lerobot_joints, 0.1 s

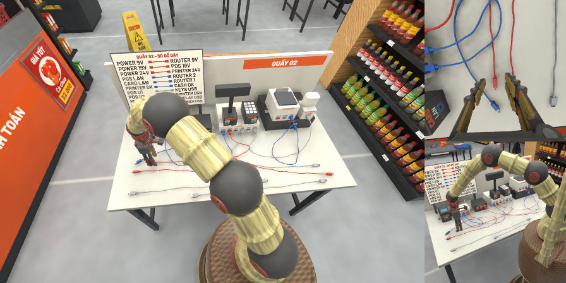R joints -25 40 24 76 0 40 -44, 640 282 847, 1 0 -100, -94 35 -1, 50. Torso joints 253. Base. Camera 47 169 1733, 54 -21 -82, -36 -93 0
{"j1.pos": -24.9, "j2.pos": 40.2, "j3.pos": 23.7, "j4.pos": 75.5, "j5.pos": -0.2, "j6.pos": 40.0, "j7.pos": -44.3, "grip.pos": 38, "t1.pos": 252.6, "forward.pos": 0.0, "left.pos": 0.0, "turn_left.pos": 0.0}

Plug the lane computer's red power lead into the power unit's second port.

{"j1.pos": -24.8, "j2.pos": 41.6, "j3.pos": 24.2, "j4.pos": 74.9, "j5.pos": -0.3, "j6.pos": 38.7, "j7.pos": -45.0, "grip.pos": 20, "t1.pos": 252.6, "forward.pos": -0.1, "left.pos": 0.0, "turn_left.pos": 0.0}
